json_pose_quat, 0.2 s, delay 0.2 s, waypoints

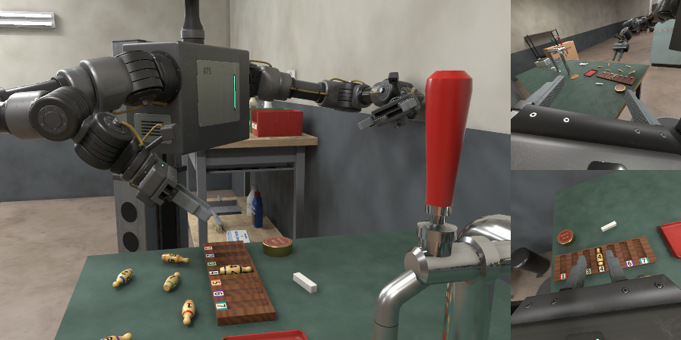R 329 -390 138, 62 47 -63, 60 -80 0, 36. L 546 103 281, -15 -98 -12, -88 19 -44, 110. Camera 755 -1024 364, -44 88 -20, 89 45 0
{"right": {"position": [0.329, -0.390, 0.138], "rotation": [0.137, -0.855, -0.287, -0.410], "gripper": 0.036}, "left": {"position": [0.546, 0.103, 0.281], "rotation": [0.394, 0.346, -0.663, 0.534], "gripper": 0.110}}

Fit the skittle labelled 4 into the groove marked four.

{"done": true}
